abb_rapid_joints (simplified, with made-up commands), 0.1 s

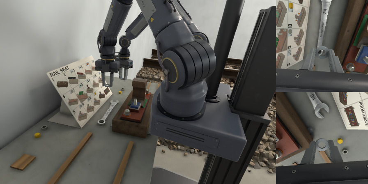R joints 11 44 9 102 -43 40 -47, 472 -227 162, 1 0 -100, 97 -23 0, 29. L joints -39 56 -17 94 -6 41 -40, 452 -16 193, 0 0 -100, -96 -29 0, 29. Torso joints 582. Base. Camera 28 649 514, 32 -85 -42, -92 -39 8
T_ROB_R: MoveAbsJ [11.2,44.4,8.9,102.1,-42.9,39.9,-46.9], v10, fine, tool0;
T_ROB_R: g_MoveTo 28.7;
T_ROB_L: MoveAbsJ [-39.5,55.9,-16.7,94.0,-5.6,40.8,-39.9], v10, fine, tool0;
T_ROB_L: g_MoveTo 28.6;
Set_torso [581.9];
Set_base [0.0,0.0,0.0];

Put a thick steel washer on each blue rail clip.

T_ROB_R: MoveAbsJ [8.3,36.0,8.9,113.7,-43.0,38.3,-42.6], v500, fine, tool0;
T_ROB_R: g_MoveTo 0.3;
T_ROB_L: MoveAbsJ [-45.9,49.6,-17.5,104.6,-5.6,38.5,-34.4], v500, fine, tool0;
T_ROB_L: g_MoveTo 0.4;
Set_base [-0.1,-0.2,0.0];
